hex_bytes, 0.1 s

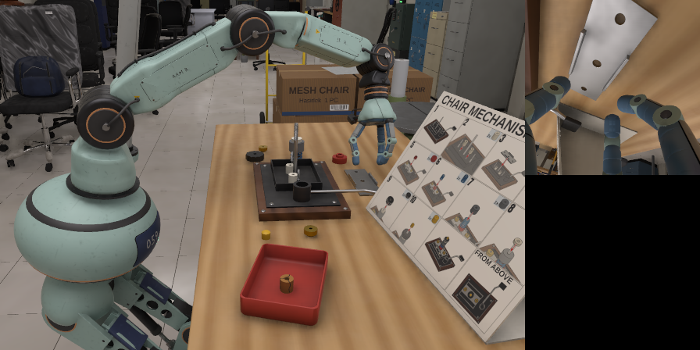R 294 399 1052, 3 90 -43, 100 0 6, 42, tips 0 -57 149, 13 7 148, -13 7 148. Base. Camera 1304, 0 39 92, 100 0 0

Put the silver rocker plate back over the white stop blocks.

800800800800800800B5E8007CF7F97E87F47FB8137F57FC800800800
